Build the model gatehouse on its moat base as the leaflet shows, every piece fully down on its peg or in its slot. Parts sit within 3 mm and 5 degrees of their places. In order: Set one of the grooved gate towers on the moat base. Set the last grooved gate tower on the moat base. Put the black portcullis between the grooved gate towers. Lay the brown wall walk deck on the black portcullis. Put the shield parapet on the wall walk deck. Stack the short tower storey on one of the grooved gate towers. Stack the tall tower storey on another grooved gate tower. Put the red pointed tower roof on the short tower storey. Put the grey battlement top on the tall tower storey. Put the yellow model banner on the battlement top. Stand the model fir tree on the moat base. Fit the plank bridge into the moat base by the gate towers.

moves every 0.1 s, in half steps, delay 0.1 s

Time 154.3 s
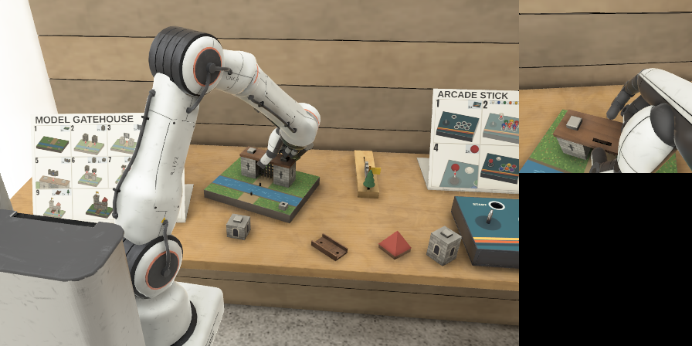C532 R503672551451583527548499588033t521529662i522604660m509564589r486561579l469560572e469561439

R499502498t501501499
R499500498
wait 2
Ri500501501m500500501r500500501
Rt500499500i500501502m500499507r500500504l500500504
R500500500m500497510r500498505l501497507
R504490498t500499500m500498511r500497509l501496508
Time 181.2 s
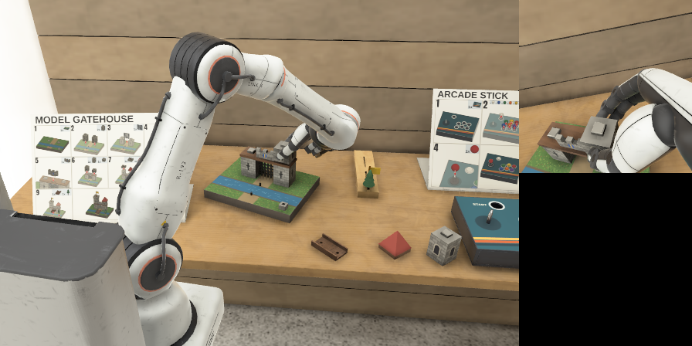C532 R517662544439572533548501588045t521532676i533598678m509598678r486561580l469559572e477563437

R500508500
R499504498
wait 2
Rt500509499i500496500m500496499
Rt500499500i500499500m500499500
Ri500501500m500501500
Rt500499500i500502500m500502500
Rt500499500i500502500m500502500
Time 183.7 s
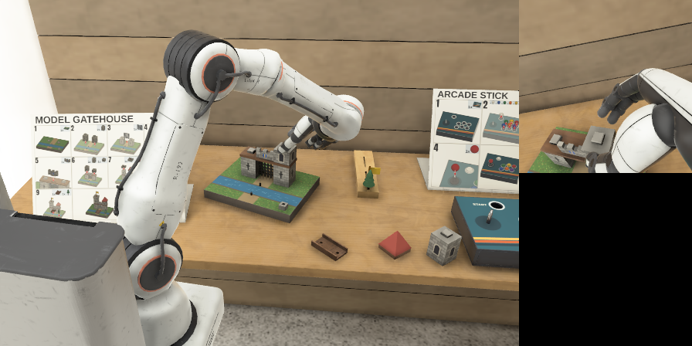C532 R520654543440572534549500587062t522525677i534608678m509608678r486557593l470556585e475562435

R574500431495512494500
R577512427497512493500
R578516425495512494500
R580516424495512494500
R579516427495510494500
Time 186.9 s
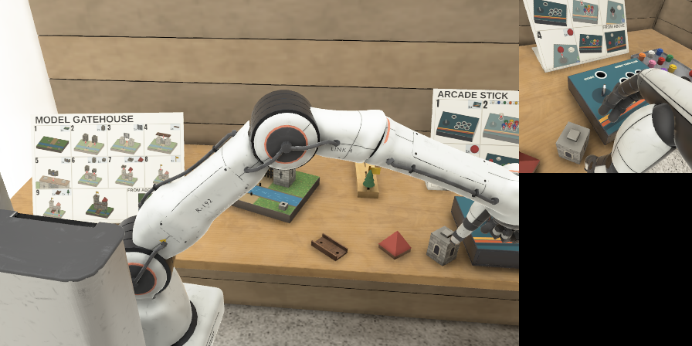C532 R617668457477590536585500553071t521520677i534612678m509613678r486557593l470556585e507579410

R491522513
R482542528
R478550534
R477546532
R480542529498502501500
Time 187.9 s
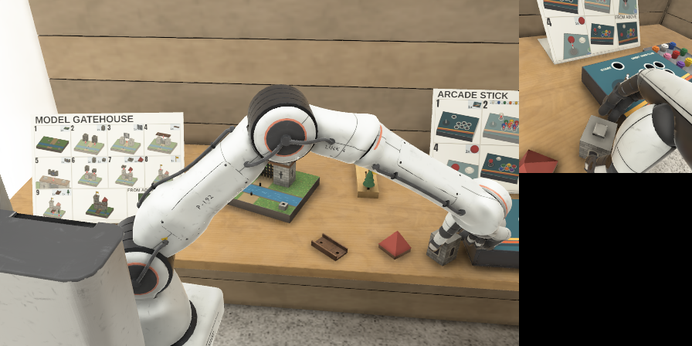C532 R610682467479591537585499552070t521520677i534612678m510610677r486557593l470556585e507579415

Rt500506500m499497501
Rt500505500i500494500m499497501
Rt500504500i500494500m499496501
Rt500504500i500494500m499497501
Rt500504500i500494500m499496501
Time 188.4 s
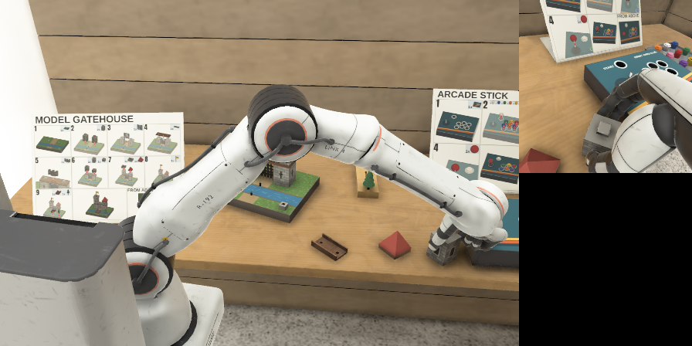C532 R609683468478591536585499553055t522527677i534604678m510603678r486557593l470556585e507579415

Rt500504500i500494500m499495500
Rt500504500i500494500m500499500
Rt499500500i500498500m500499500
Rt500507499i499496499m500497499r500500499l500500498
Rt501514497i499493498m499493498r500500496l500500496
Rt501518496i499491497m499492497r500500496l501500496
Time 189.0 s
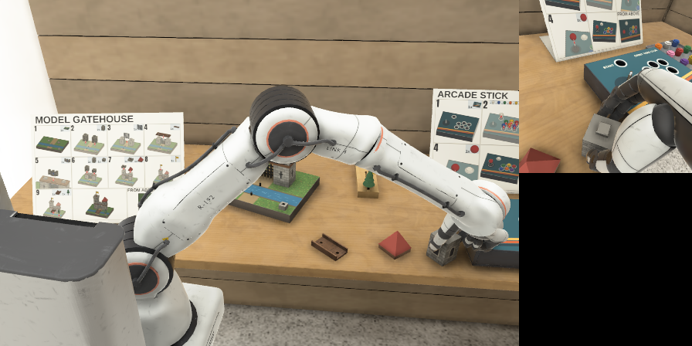C532 R610684468477590536585500553047t522530677i534598679m509599678r486557593l470556584e507579415

Rr500500496l501501496
Rt501518497i499490498m499491498r500500496l501501496
Rr500501496
Rr500501496l500501497
Rt501518496r500501496l500501497
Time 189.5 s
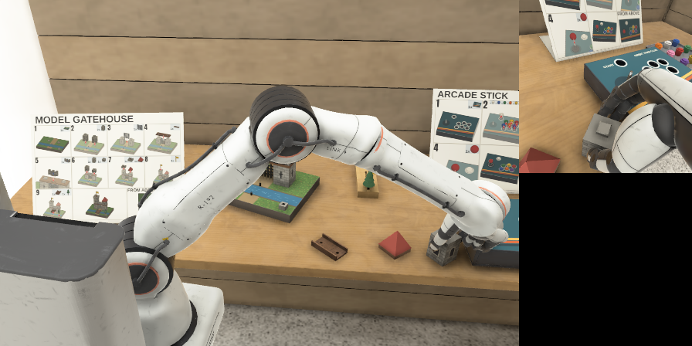C532 R609684468477590536585501553045t522532677i534598678m509598678r486557586l470557578e507579415

R499494498
R499478498r500501497l500501497
R498454501
R497434503500498500500m500491497r499502498l500501498
R481428515500494500500
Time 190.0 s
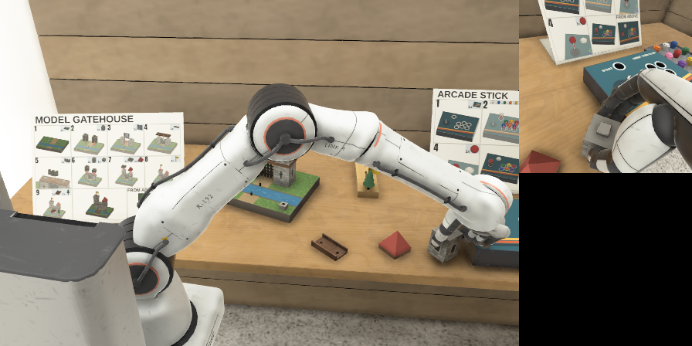C532 R609677468477590536585501553045t521532677i534597678m509598678r486559581l469559573e505577415

R453432537500492500500
R427448557500490500500r500502499
R417462564500490500500
R415470565500488500500
R414472566501488502500
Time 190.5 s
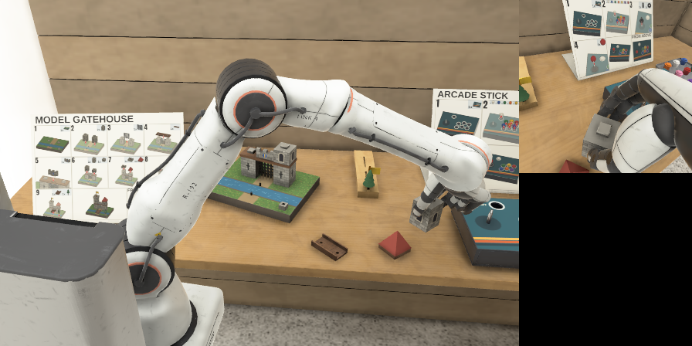C532 R594662480475591534581500559045t521532677i534597678m509598678r486561580l469559572e490566418

R413474569499488503500
R414472568499490503500
R414472568501490502500
R414472566501488502500
R415474565500488500500
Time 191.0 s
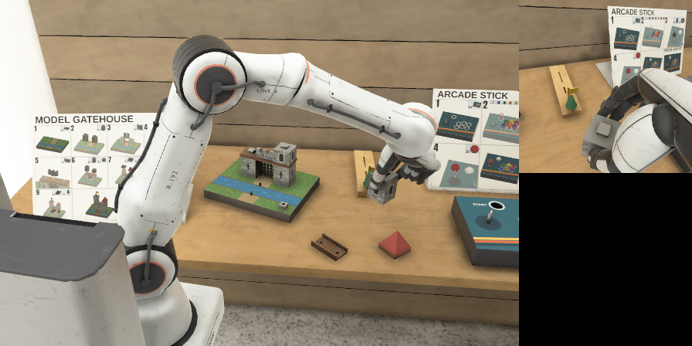C532 R570655498472591531575500566045t521532677i534597678m509598678r486561579l469559572e475559421

R415472565501488502500
R414472568501490502500
R416472567501490502500
R412472567501488502500
R415472565500488500500
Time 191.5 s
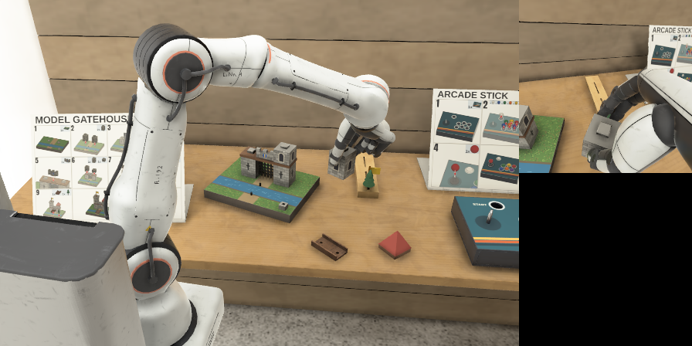C532 R549648514469591529569501573045t521532677i534597678m509598678r486561579l469559572e465556421

R414472568503490501500
R414470568503490501500
R417472564501490502500
R415472565501490502500
R415472565501490502500
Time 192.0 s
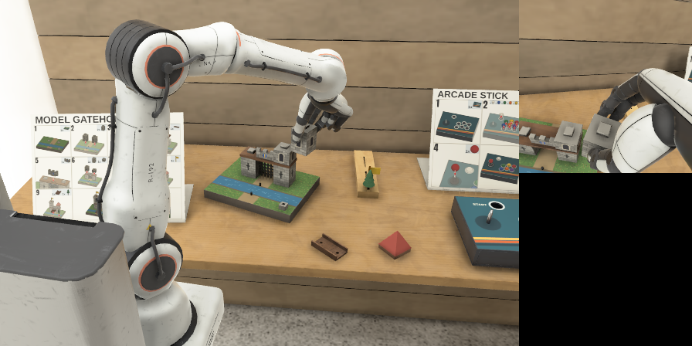C532 R523639534466591525561501580045t521532677i534597678m509598678r486561579l469559572e455554421

R415472565502490499500
R417472564503490501500
R414472566503488501500
R419490563501488502500
R429522557501490502500t503518496
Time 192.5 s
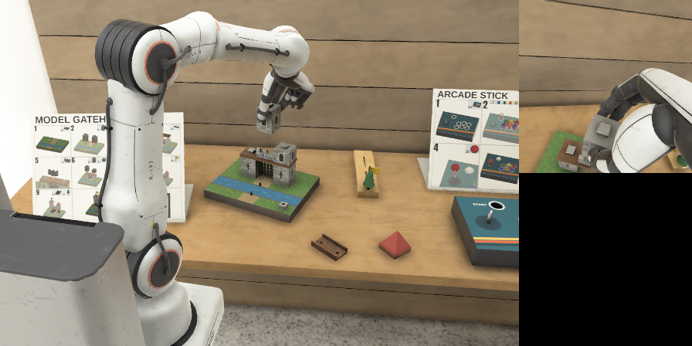C532 R502632550464591522553500585045t521532677i534597678m509598678r486561579l469559572e453554423

R448556541503490501500
R475580518
R496584502503498501500
R504568498
R505544498
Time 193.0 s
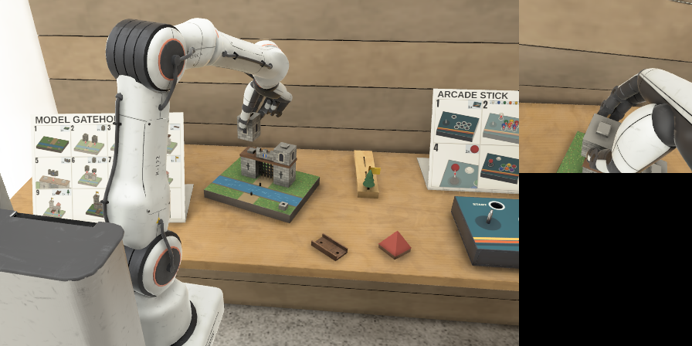C532 R491647559463591519547500588045t522532677i534597678m509597678r486561579l469559572e455555430

R503520497
R501504497500500500500
hold
hold
R503508497499500498500
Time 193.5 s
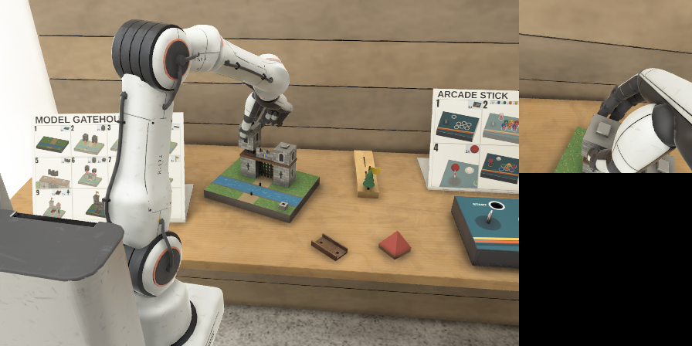C532 R491652559462591520547500588045t522532677i534597678m509597678r486561579l469559572e456556432

R506514495499498498500
R505514498
R502510499
R499508498
R499510498
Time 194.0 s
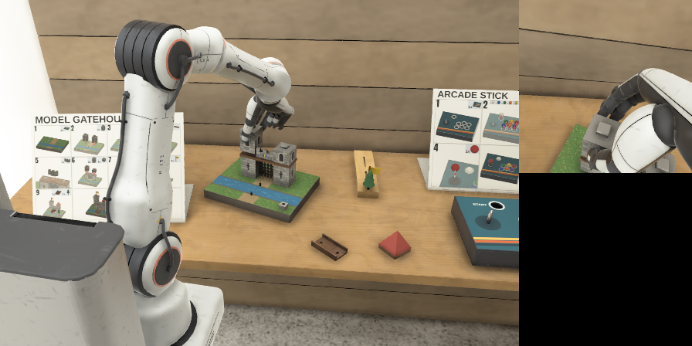C532 R492655558463591519546500589045t522532677i534597678m509597678r486561579l469559572e457556433

R500510500
R500508500
R499506498t501518496
R499506498
R499506498
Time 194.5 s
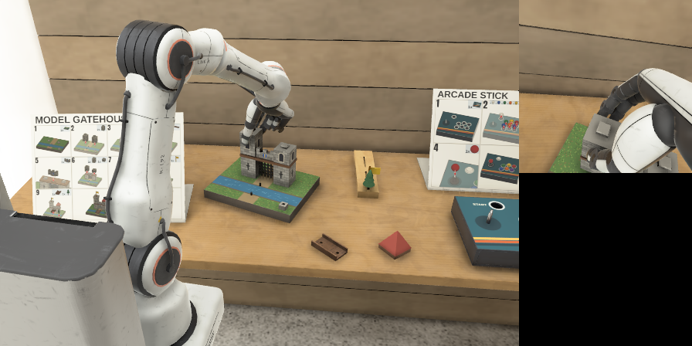C532 R492657558463591519546500589045t522531677i534597678m509597678r486561579l469559572e458557433

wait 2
Rt500509499i499495499m500496499
Rt500499500i500499500m500499500
Ri500501500m500501500
Rt500499500i500502500m500502500
Rt500499500i500502500m500502500
Rt500498500i500503500m500503500
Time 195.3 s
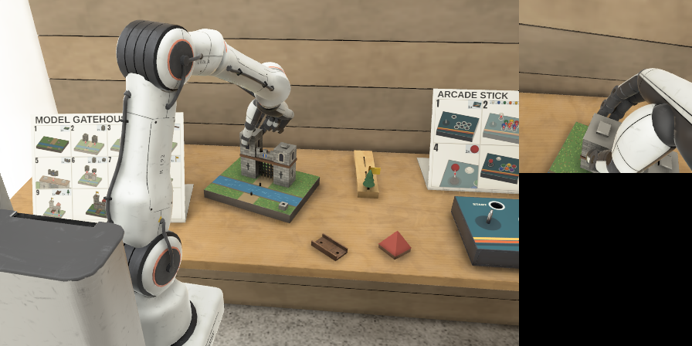C532 R492657558463591519546500589050t522529677i534600678m509600678r486561579l469559572e458557433

R500502500t500494500i500507500m500507500r500497504l501498504
Rt500496500r500498504l500498504
Rt500499500r500497509l501497508
Rr500499506l500499505
Rl501500504
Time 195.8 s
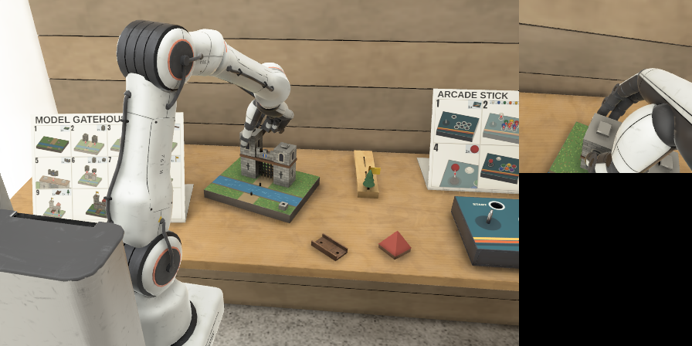C532 R492658558463591519546500589060t522525677i534607678m509607678r486558587l469556579e458557433

Rr500500503l501500502
Rr500499504l501500502
Rr500500503l500500503
Rr500500502l500500502
hold
Rl501499501
R501502497
hold
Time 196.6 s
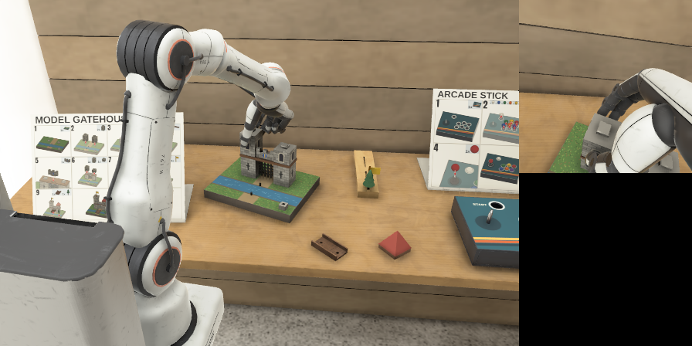C532 R492658558463591519546500589060t522526677i534607678m509607678r486557593l470555585e458557433

hold
hold
R501490497
R503480497
R505468498
R505462498
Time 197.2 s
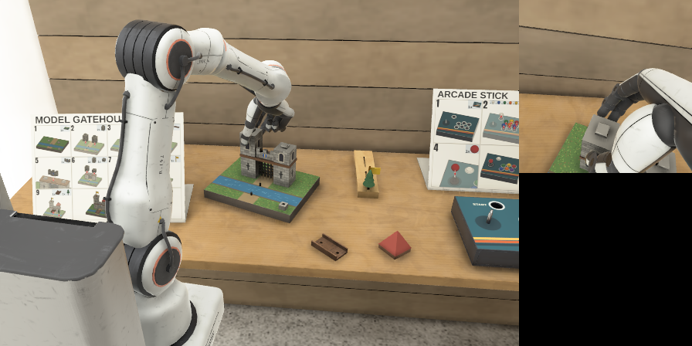C532 R492655558463591519546500589060t522526677i534607678m509607678r486557593l470555585e457556432

R505448496
R503444497
R501462497
hold
hold
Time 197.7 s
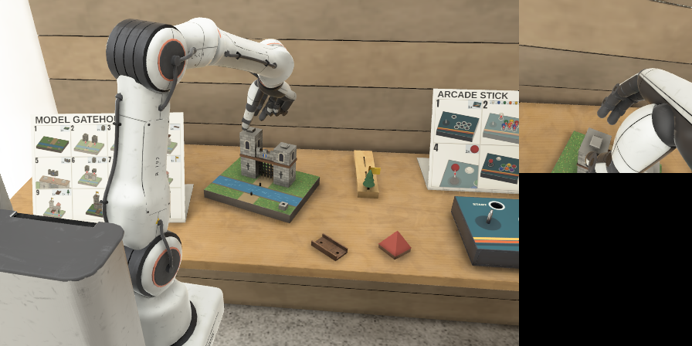C532 R493643557463591519546500589060t522526677i534607678m509607678r486557593l470555585e455555428

hold
hold
R500498500
R500486500e500484500
R500468500e500466500
R501454497e499456498
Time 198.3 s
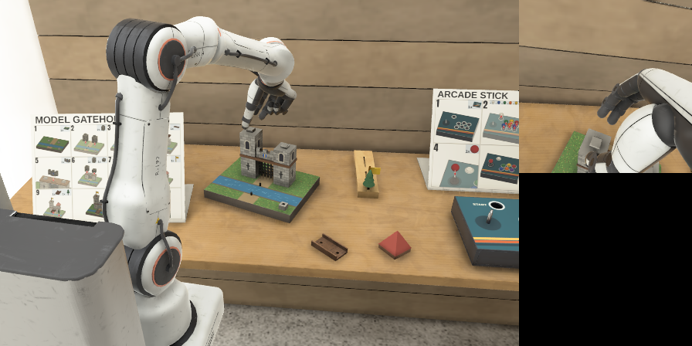C532 R493640557463591519546500589060t522526677i534607678m509607678r486557593l470555585e455552429

R501450497e498458496
R500456500e499458498
R500460500e500458500
R499462498e500458500
R499462498e500458500
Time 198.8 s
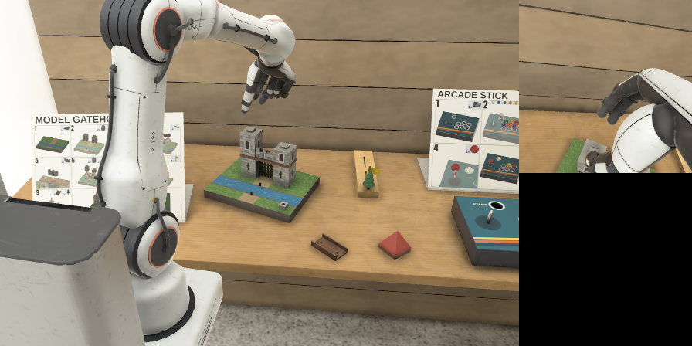C532 R493629557463591519546500589060t522526677i534607678m509607678r486557593l470555585e455543428

R500474500e501460502
hold
hold
hold
hold
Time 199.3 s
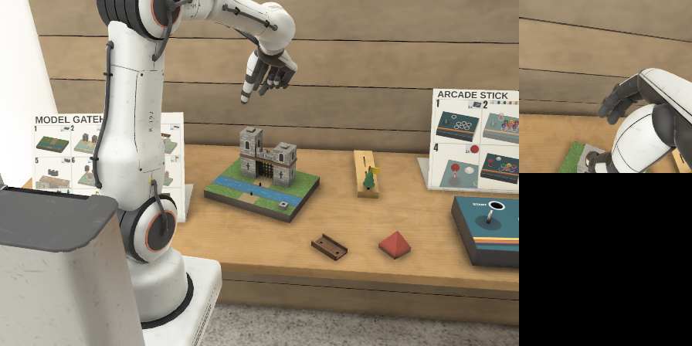C532 R493623557463591519546500589060t522526677i534607678m509607678r486557593l470555585e455535429

hold
R530516473498490496500t499497500i500503500m500503500
R563534449497480493500t499494500i500506500m500506500
R577542438496478491500
R574540440496478491500t500497500
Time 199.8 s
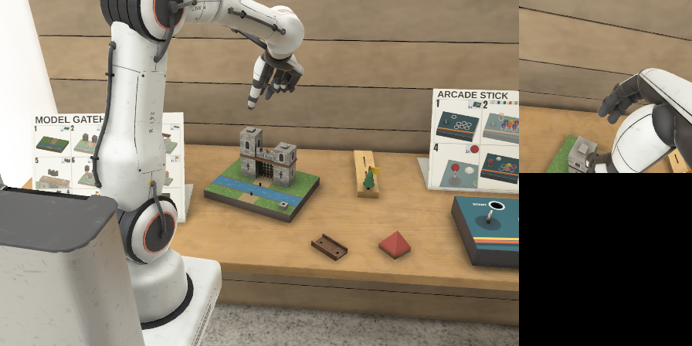C532 R502628550465593514537500593069t521522677i534611678m509611678r486557593l470555585e459536430

R572538441496478491500
R574540440496476491500
R574540440496476491500
R572540441498478492500
R574540440498478490500
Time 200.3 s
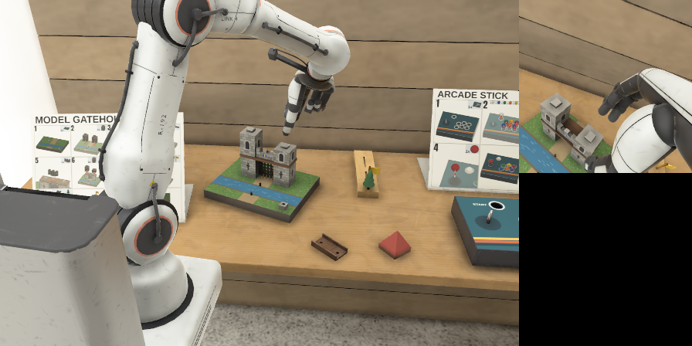C532 R522638534471596506517499599072t521520677i534613678m509613678r486557593l470555585e470540433

R573540438498478490500
R571540439498478490500
R573542438498476490500
R572540441498476492500
R571540439498478492500
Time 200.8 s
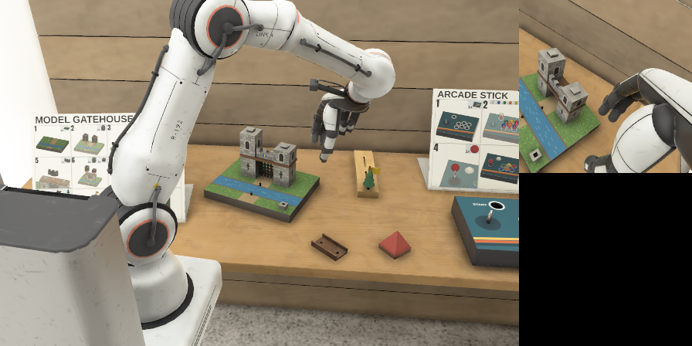C532 R541647519479598500497499600072t521520677i534613678m509613678r486557593l470555585e481544434

R571540439499478489500
R569540440499478489500
R571540439500478491500
R571540439500478491500
R571540439500478491500
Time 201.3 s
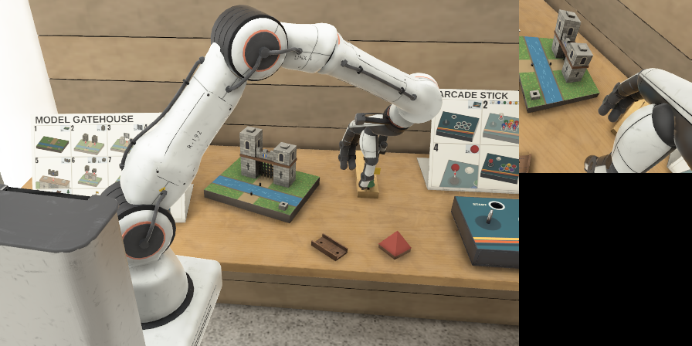C532 R561658502487599498475499597072t521520677i534613678m509613678r486557593l470555585e496553433

R569540440500478491500
R571542439502478490500
R569544440503478492500
R563556445503478492500
R550562455503480492500
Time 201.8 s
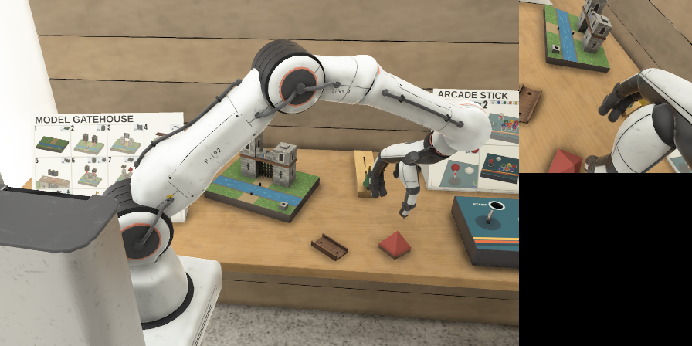C532 R583670484496600500453498588072t521520677i534613678m509613678r486557593l470555585e514571430

R526542475499488494500
R507514492
hold
R498500501
R497506499
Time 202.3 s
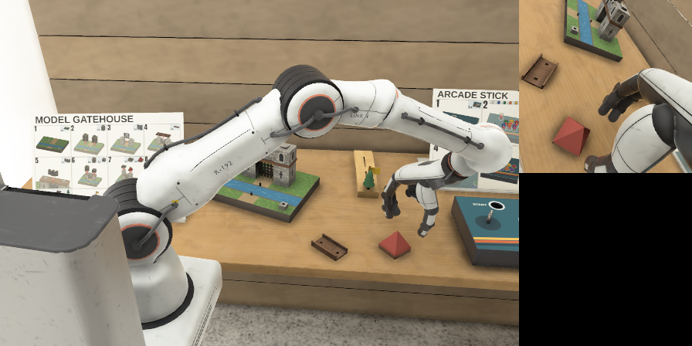C532 R588677480500600500447500585072t521520677i534613678m509613678r486557593l470555585e517575429

R489528494
R477552488
R474558486
R477550488
R482540490
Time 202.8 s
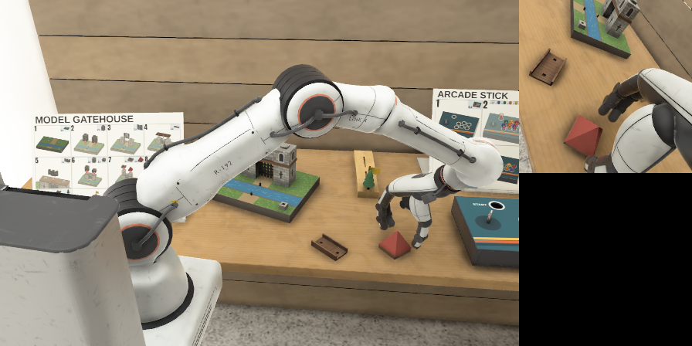C532 R584686478499600500447500585072t521520677i534613678m509613678r486557593l470555585e518575429

R486530493
R491516495
R497506497501500502500
hold
Rt500504500i500497500m500497500
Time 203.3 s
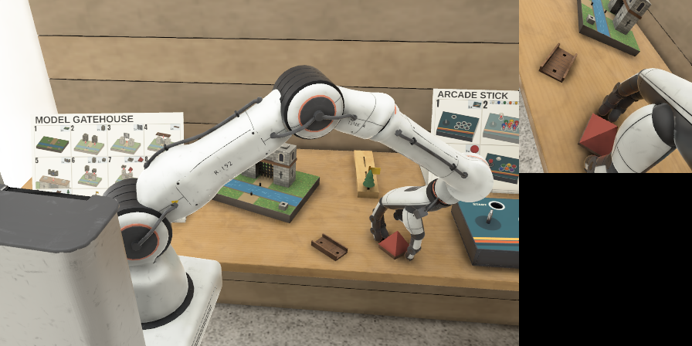C532 R582692476499600500447499585072t521520677i534613678m509613678r486557593l470555585e518576428

Rt500506500i500494500m500494500
hold
Rt500504500i500494500m500494500
Rt500504500i500494500m500494500
Rt500504500i500494500m500494500
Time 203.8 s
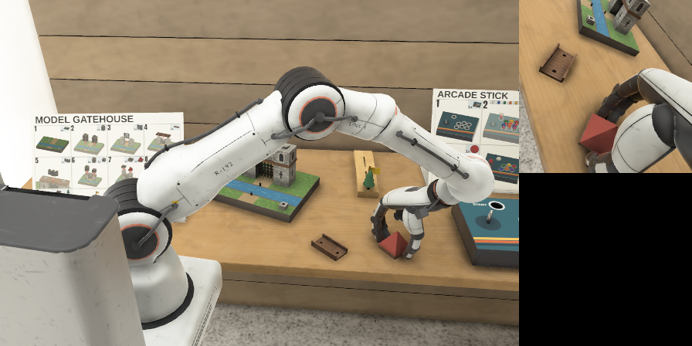C532 R582692476499600500447499585059t521526677i534606678m509606678r486557593l470555585e518576428

Rt500500499i500499500m500499500
Rt500504499i499498499m500499499r500500499l500500499
Rt501509499i499497499m500497499r500500496l500500496
Rt501511499i499495499m500496498l501501496
R498500501r500500496l501501496
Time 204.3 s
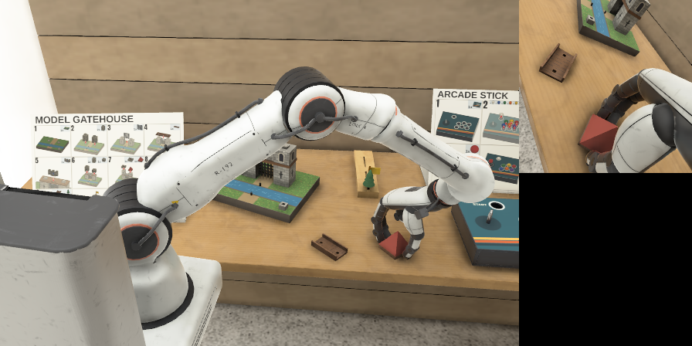C532 R582693476499600500447499585054t522528676i534603678m509603678r486557590l470556581e518576428

Rt500510499i500494499m500494499r500500496l501501496
Rr500500496
Rr500501496l500501497
Rr499501496l500501497
R499498498
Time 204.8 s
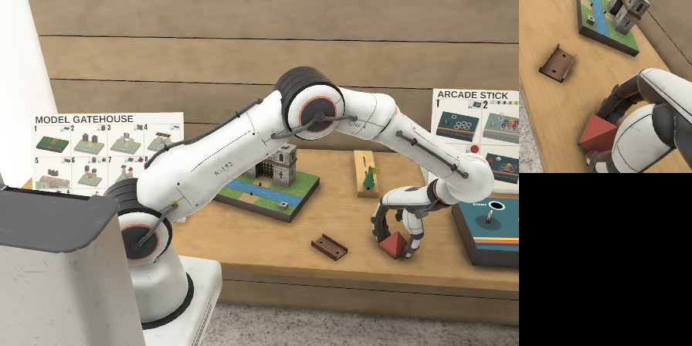C532 R582692476499600500447499585054t521527677i534602678m509602678r486558584l470557576e518576428

R499486498t501511498r499501497l500501497
R498470501
R492452506500498500500r500502498l500501498
R485442516500494500500
R465442538499490498500r500502499l500501499
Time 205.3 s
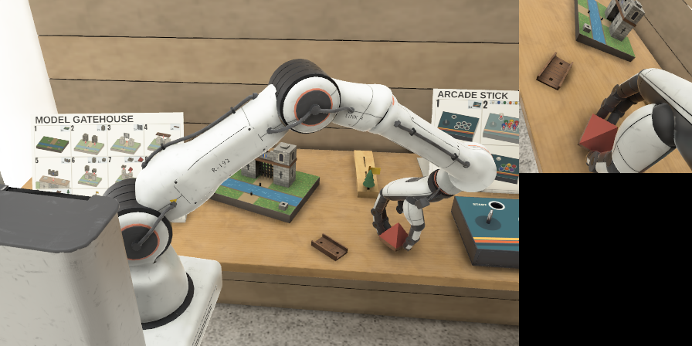C532 R581684477499600500446499584054t521527676i534602678m509602678r486559580l469559573e516573428

R443450559500488500500
R431456571500486500500
R429460572498486501500
R428460573499486503500
R429460572501486502500
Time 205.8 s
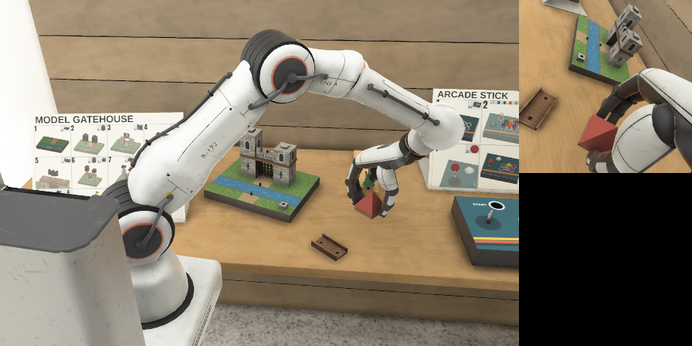C532 R563670495500600500435500576054t521527676i534602678m509602678r486561580l469560572e503561436

R431460571501484502500
R430460574501484502500
R430462574501486502500
R429462572501486502500
R430462569501486502500
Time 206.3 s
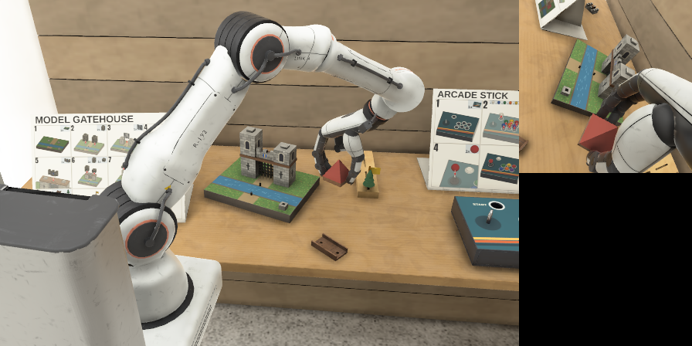C532 R546660513500600500426500567054t521527676i534602678m509602678r486561580l469560572e495556442

R431460571500486500500
R429460572500486500500
R431462571503486501500
R433462570503486501500
R433464570501486502500
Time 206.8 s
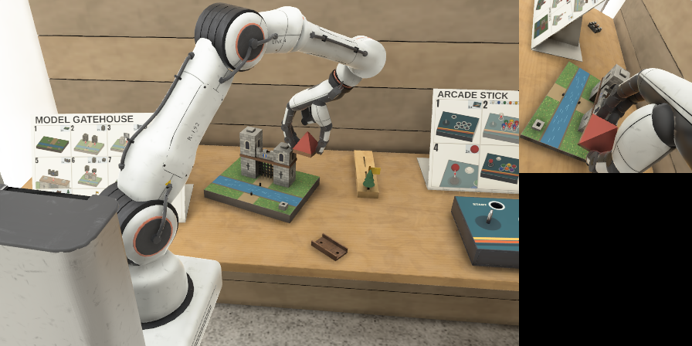C532 R528649532501600499418501557054t521527676i534602678m509602678r486561580l469560572e487554449

R437480564501486502500
R449500552501488502500
R471524529
R491536509503498501500
R501528497
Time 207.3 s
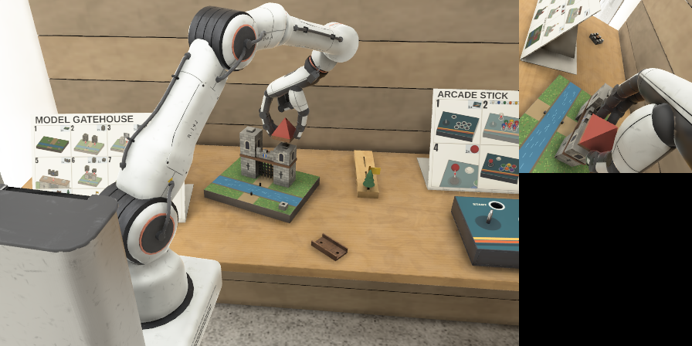C532 R515650545500600499412501548054t521527676i534602678m509602678r486561580l469560572e483558458

R501510497
hold
hold
R501508497
R501514497
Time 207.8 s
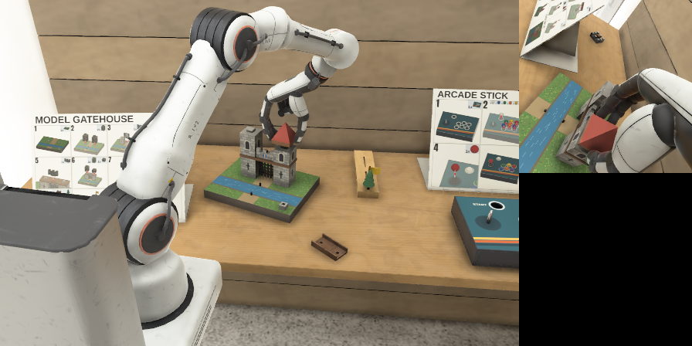C532 R515651545500600500412500548054t521527676i534602678m509602678r486561580l469560572e484558458

R501516497501498497500
R499510498
R497508499500500500500
R500510500
R500512500
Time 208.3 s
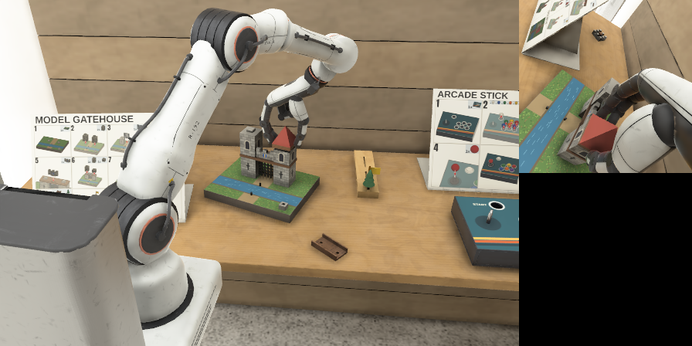C532 R515654545501600500412501548054t521527676i534602678m509602678r486561580l469560572e484558458

R499512498
R499508498
R499504498
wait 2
Rt501505499i500498499m500498499
Rt500499500i500499500m500499500
Ri500501500m500501500
Rt500499500i500502500m500502500
Rt500498500i500503500m500503500
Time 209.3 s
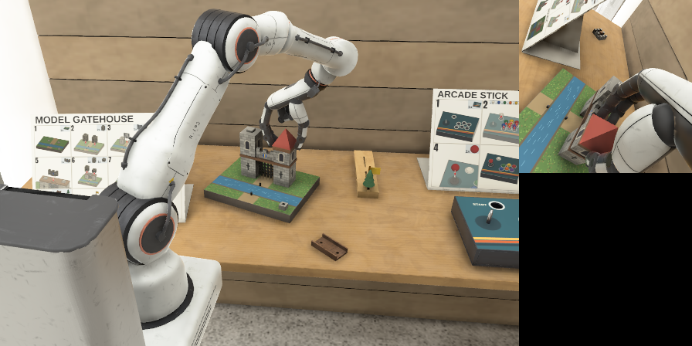C532 R515656545501600500412501548058t521525676i534604678m510604678r486561580l469560572e484558458

Rt500497500i500503500m500503500
Rt500495500i500507500m500507500r500499502l501498504
Rt500497500r500497509
Rt500499500r500499507l501497508
Rr500499503l500499505
Ri499500500m499500500r500500503l500500504
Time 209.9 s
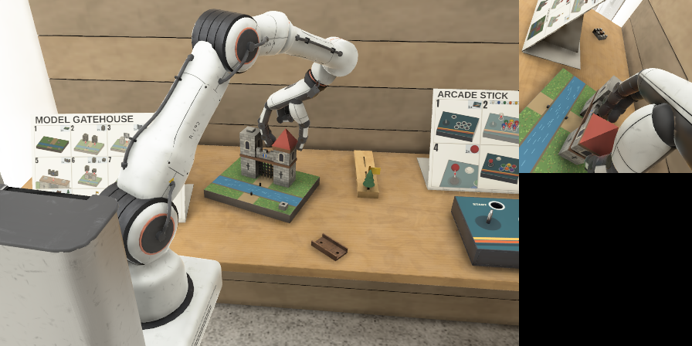C532 R515656545501600500412501548069t521521676i534611678m510611678r486559587l469556579e484559458

Rl501500502
Rr500500503l501500502
Rr500500503l501500502
Rr500500503l500500502
R499494498r500499502l500499502
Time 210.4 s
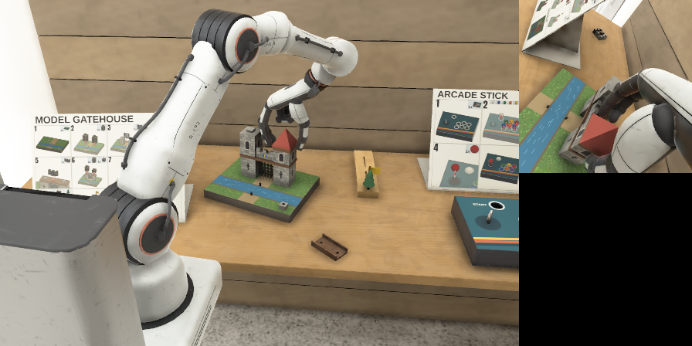C532 R515656545501600500412501548069t521521676i533611678m509611678r486558592l470556583e484559458

R499480498r500499502
R500458500
R500442500l501500500
R499424498498502501500t500495500i500505500m500505500
R497410499495504502500
